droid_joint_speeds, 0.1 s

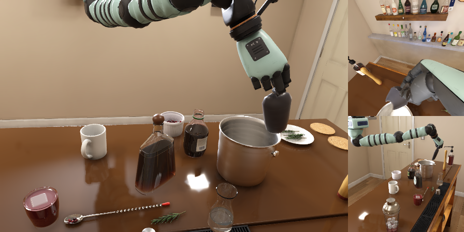R joints 64 90 23 -71 -67 106, 495 -568 349, 51 38 -77, 21 -93 -31, 2, tips 14 37 124, 21 54 125, 5 54 125, -12 43 56, -28 40 51. Torso joints 597. Base. Camera 217 -1090 537, 8 88 -46, 100 -6 6

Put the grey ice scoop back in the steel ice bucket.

[-0.08, 0.05, -0.21, -0.09, -0.08, -0.51, 1.00, 0.000, 0.000, 0.000, 0.000, 0.000, 0.000, 0.000, 0.000, 0.000, 0.000, 0.000, 0.000, 0.000, 0.000, 0.000, -0.001, 0.000, 0.000, 0.00]
